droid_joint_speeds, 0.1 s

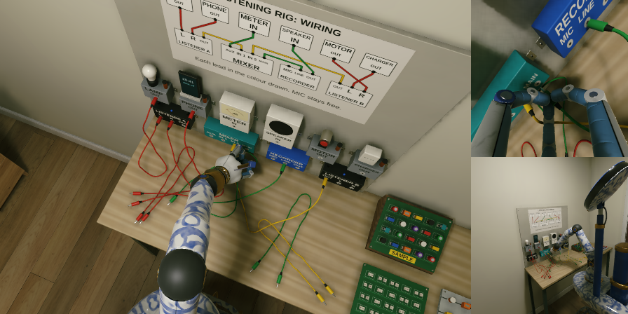R joints -6 25 9 113 79 -23 98, 650 51 109, 73 -18 -66, -68 -18 -71, 6, tips 0 -8 130, 12 4 134, -11 5 134. Torso joints 461. Base. Camera 199 -93 1282, 35 13 -93, 38 -92 1

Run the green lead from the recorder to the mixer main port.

[-0.01, 0.03, 0.00, -0.05, 0.04, -0.05, 0.03, 1.00, 0.000, -0.011, 0.003, 0.011, 0.009, 0.011, 0.000, 0.000, 0.000, 0.000, 0.000, 0.000, 0.00]
